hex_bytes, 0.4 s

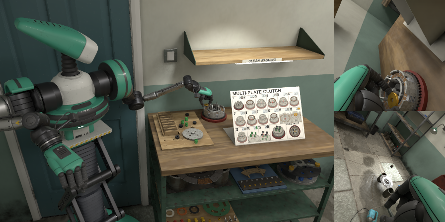R -252 523 567, 10 99 -9, 80 -13 -58, 5, tips 15 32 125, 16 61 126, 7 43 74, -10 40 66, -21 39 59. L 243 675 1462, 10 94 32, -97 17 -20, 12, tips 15 -28 124, 15 -66 125, 7 -45 62, -10 -42 56, -22 -41 51. Base. Camera 801, 0 44 90, 100 0 0

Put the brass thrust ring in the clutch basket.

800800800800800800F278008008008008008008008008008008008008008008005FF4DA91369675295FFFF800800800800800800800800800800800800800800800800800800
